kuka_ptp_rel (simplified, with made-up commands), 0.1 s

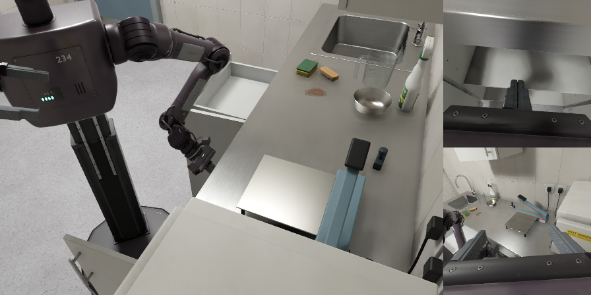R joints 70 49 -23 129 -65 22 -76, 372 -4 1407, 13 93 -34, 99 -16 -5, 110. L joints -35 58 -58 107 75 -42 -115, 184 404 800, 51 52 -68, 71 -70 0, 0. Torso joints 832. Camera 1027 155 1788, -69 22 -69, 34 94 -4

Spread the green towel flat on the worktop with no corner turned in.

R: PTP_REL {A1 0.00, A2 0.04, A3 0.07, A4 0.07, A5 0.01, A6 0.03, A7 0.07}
L: PTP_REL {A1 -0.03, A2 -0.01, A3 -0.01, A4 0.02, A5 0.08, A6 0.04, A7 -0.04}
